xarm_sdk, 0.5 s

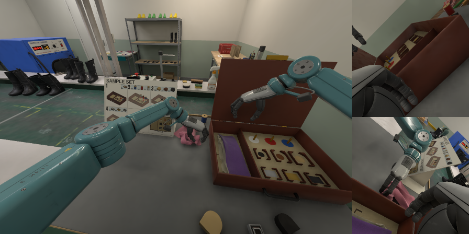R 558 -288 192, 0 0 -100, 39 92 0, 49, tips 15 15 124, 21 79 126, 4 79 125. L 553 -108 53, -3 -20 -98, 15 97 -20, 24, tips 15 -27 125, 21 -67 125, 4 -66 125. Base. Head 0 37. Camera 161 0 489, 80 0 -60, 0 -100 0
right.set_servo_cartesian([558.4, -287.6, 191.9, -179.9, -0.1, 156.7])
right.set_gripper_position(438)
right.move_thumb(14.9, 14.6, 124.2)
right.move_index(21.5, 78.6, 125.5)
right.move_middle(3.8, 79.5, 125.1)
left.set_servo_cartesian([553.1, -108.0, 53.0, -168.2, 0.1, 170.9])
left.set_gripper_position(214)
left.move_thumb(15.2, -27.5, 124.6)
left.move_index(21.1, -66.8, 124.9)
left.move_middle(4.2, -66.4, 125.4)
base.move(0.0, 0.0, 0.0)
head.move(0.1, 37.2)

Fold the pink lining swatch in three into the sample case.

right.set_servo_cartesian([558.5, -287.4, 192.2, -179.9, -0.1, 156.7])
right.set_gripper_position(441)
right.move_thumb(15.0, 14.3, 124.3)
right.move_index(21.4, 78.2, 125.5)
right.move_middle(3.9, 79.2, 125.3)
left.set_servo_cartesian([552.3, -108.4, 40.1, -167.7, 0.2, 175.5])
left.move_thumb(15.1, -27.5, 124.6)
left.move_index(21.1, -66.9, 124.9)
left.move_middle(4.2, -66.3, 125.4)
head.move(0.2, 37.1)
